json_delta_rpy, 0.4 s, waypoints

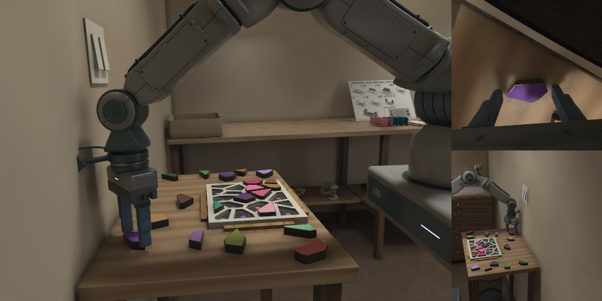R 668 64 24, -1 0 -100, 61 -79 -1, 69. Base. Camera 494 641 288, 1 -98 -20, -100 0 -3

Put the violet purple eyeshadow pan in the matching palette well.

{"arm": {"position": {"x": 0.1, "y": 0.1, "z": -1.1}, "rotation": {"roll": 0.0, "pitch": -0.1, "yaw": 0.0}, "grip": 0.47}, "base": {"forward": -0.1, "left": 0.0, "turn_left": 0.0}}
